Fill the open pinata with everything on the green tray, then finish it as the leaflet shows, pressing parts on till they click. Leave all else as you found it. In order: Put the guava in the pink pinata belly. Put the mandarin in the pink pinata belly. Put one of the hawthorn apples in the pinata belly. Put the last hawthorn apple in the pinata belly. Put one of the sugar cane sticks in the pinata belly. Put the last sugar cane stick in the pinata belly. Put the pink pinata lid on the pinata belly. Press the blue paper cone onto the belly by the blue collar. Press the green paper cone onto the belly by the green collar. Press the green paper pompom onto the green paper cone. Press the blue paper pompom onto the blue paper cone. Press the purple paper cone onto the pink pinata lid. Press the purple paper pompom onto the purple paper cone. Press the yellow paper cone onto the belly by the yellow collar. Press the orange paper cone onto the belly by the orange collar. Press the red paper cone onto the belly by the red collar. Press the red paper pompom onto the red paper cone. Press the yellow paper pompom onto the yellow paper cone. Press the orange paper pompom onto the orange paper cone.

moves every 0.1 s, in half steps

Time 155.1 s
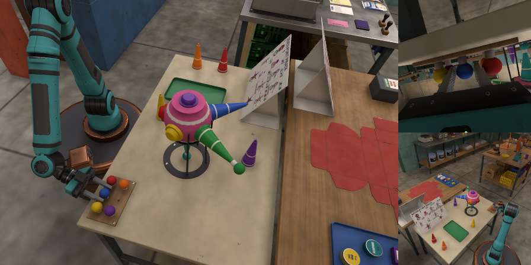C550 R426722358588534467535500594035

R499498502500500500465
hold
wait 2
R500482500
R501462502
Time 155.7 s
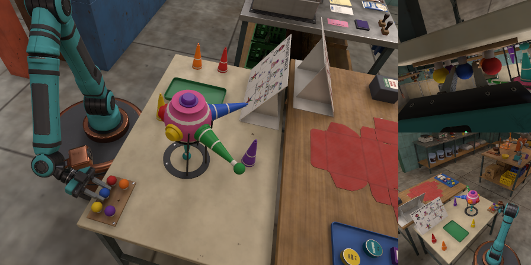C550 R426722358588534467535500594034

R503434503
R505416505501498502500
R512416505501496504500
R514430507
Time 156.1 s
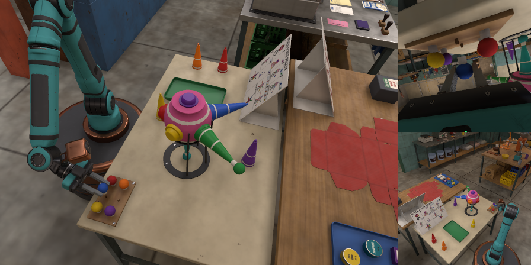C550 R427711359588535468534500594034

R512454505501496504500
hold
hold
hold
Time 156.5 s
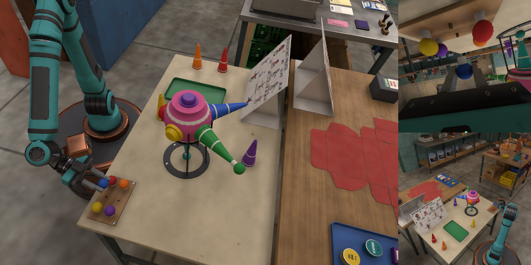C550 R428706359588537470533500594034

hold
R508482506502498501500
R519464510503494505500
R539438515507490513500
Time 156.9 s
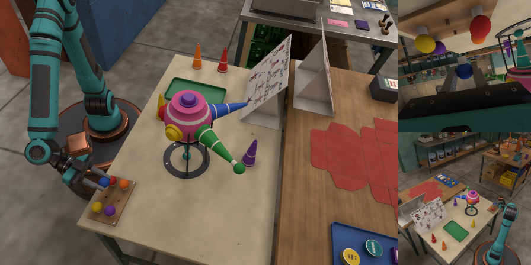C550 R430703360588539472531499595034

R558420518509484518500
R580408521510480524500
R592402522509478529500
R602402519509478533500
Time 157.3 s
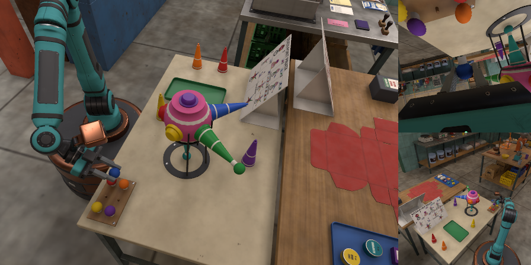C550 R442690363584551483522497598034

R608404518507480533500
R612408517505480534500
R615410514504482532500
R618414515502484531500
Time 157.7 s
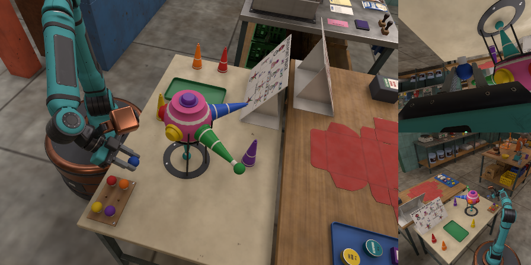C550 R459677365574567493512497599034

R619416515501484529500
R622420516499486529500
R624422517499486527500
R627428521497488528500
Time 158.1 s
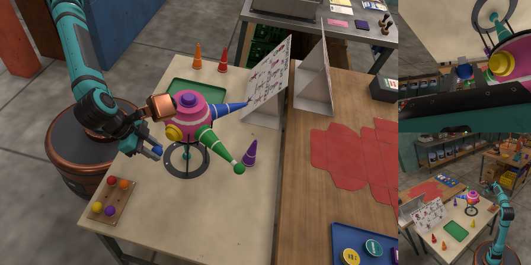C550 R479665367563578498505499600034

R628432525496490526500
R629436529496490524500
R630440532496490524500
R630446539496490524500
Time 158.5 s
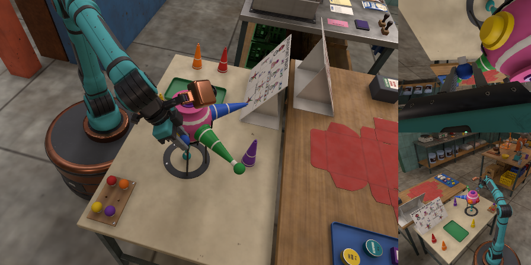C550 R499655371551586499500501600034

R631452543494490524500
R630458549493492522500
R632464555493492522500
R630470562493492522500
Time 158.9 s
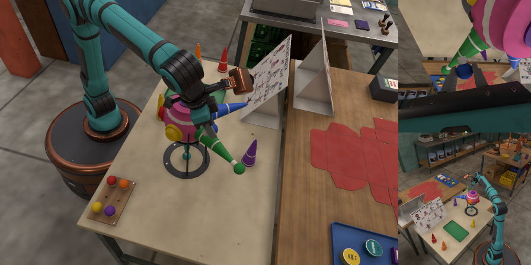C550 R519649378539592498495504600034

R629476566494492524500
R626486573494492524500
R621492578494492524500
R617502585494492526500
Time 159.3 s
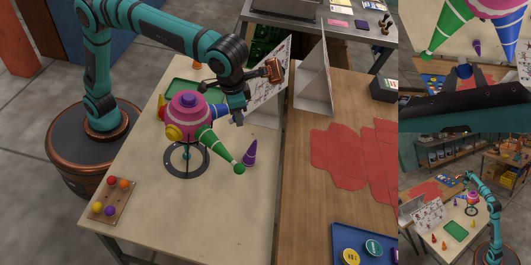C550 R539648389526596496490507599034

R613508593492492527500
R606518599493490529500
R597528603492490531500
R586538608490488534500
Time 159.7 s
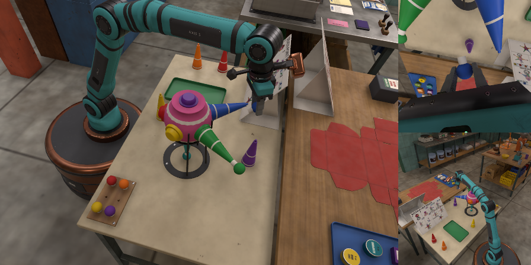C550 R556651404511599493484509598034

R572548611487488536500
R554558612483486539500
R532566609482486542500
R510568596480486542500
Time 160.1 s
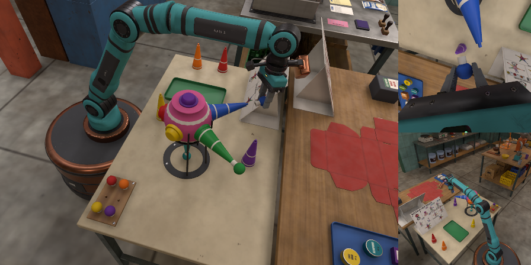C550 R564660421491598484474513596034

R492562581481486538500
R480550559483488531500
R478536541486490524500
R484520525
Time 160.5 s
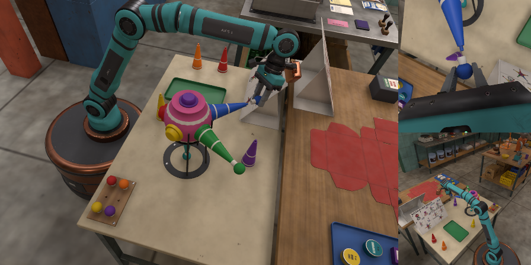C550 R562668430476594474466517592034

hold
hold
R497498503
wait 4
R494496502
